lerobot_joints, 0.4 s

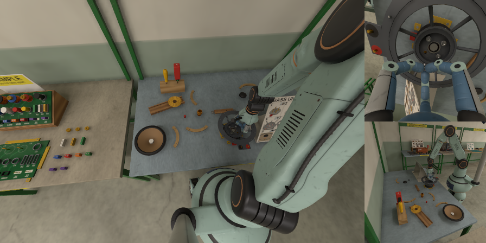R joints 24 24 130 -11 25 2, 313 -172 121, -8 -9 -99, 96 -27 -6, 5, tips 0 -11 132, 8 4 132, -10 5 132. Torso joints 317. Base. Camera 33 204 751, 48 -5 -87, -10 -99 0
{"j1.pos": 23.9, "j2.pos": 24.1, "j3.pos": 129.9, "j4.pos": -11.1, "j5.pos": 24.8, "j6.pos": 2.1, "grip.pos": 3, "thumb_x.pos": 0.0, "thumb_y.pos": -11.0, "thumb_z.pos": 131.9, "index_x.pos": 7.8, "index_y.pos": 4.4, "index_z.pos": 131.9, "middle_x.pos": -9.6, "middle_y.pos": 5.5, "middle_z.pos": 131.9, "t1.pos": 316.7, "forward.pos": 0.0, "left.pos": 0.0, "turn_left.pos": 0.0}

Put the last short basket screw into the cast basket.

{"j1.pos": 23.6, "j2.pos": 30.7, "j3.pos": 130.6, "j4.pos": -15.8, "j5.pos": 17.9, "j6.pos": 6.6, "grip.pos": 0, "thumb_x.pos": 0.0, "thumb_y.pos": -9.0, "thumb_z.pos": 130.6, "index_x.pos": 3.8, "index_y.pos": 2.4, "index_z.pos": 129.9, "middle_x.pos": -5.6, "middle_y.pos": 3.5, "middle_z.pos": 129.8, "t1.pos": 316.7, "forward.pos": 0.0, "left.pos": -0.3, "turn_left.pos": 0.0}
